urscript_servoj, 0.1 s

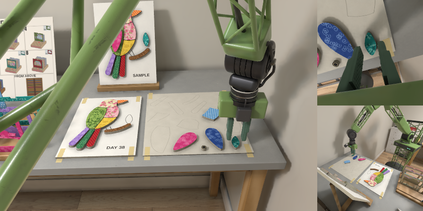R joints 14 52 89 0 39 -28, 931 -212 20, 0 0 -100, 24 -97 0, 28. Torso joints 628. Camera 358 -220 503, 77 31 -56, 35 -94 -4
servoj([0.2392, 0.9117, 1.5556, 0.0052, 0.6776, -0.4845])
rq_move(186)
set_torso([0.628])

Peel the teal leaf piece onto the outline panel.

servoj([0.2403, 0.9265, 1.5559, 0.0057, 0.6628, -0.4951])
